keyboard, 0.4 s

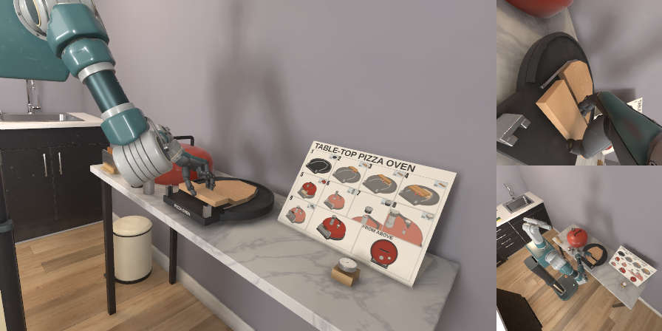R -127 351 920, 42 83 -37, 68 -2 74, 50, tips 16 14 124, 23 79 125, 7 79 126, -10 43 56, -22 42 51. Base. Camera 1284, 2 26 96, 100 -9 0

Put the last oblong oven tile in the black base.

> a1 f7 s1 i2 j2 x15
